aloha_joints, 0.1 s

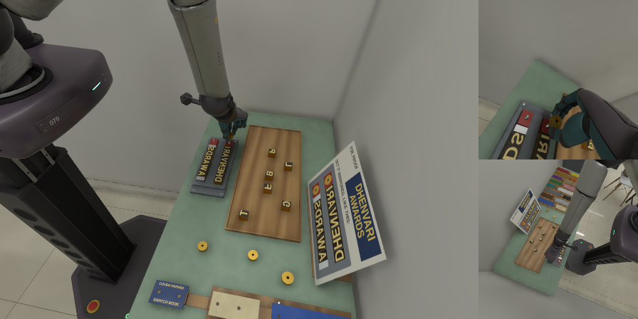R joints -16 67 14 106 -63 -22 1, 385 297 72, 0 0 -100, 12 99 0, 20, tips 15 30 125, 24 64 126, 6 64 126, -10 43 56, -22 42 51. Torso joints 866. Base. Camera 546 -294 610, -14 67 -73, 98 22 1
[-0.278, 1.173, 0.252, 1.845, -1.104, -0.383, 0.023, 0.20, 0.015, 0.030, 0.125, 0.024, 0.064, 0.126, 0.006, 0.064, 0.126, -0.010, 0.043, 0.056, -0.022, 0.042, 0.051, 0.866, 0.000, 0.000, 0.000]

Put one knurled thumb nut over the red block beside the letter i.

[-0.277, 1.176, 0.250, 1.844, -1.105, -0.384, 0.023, 0.05, 0.016, 0.040, 0.122, 0.023, 0.061, 0.125, 0.006, 0.060, 0.124, -0.010, 0.044, 0.055, -0.021, 0.041, 0.051, 0.866, 0.000, 0.000, 0.000]
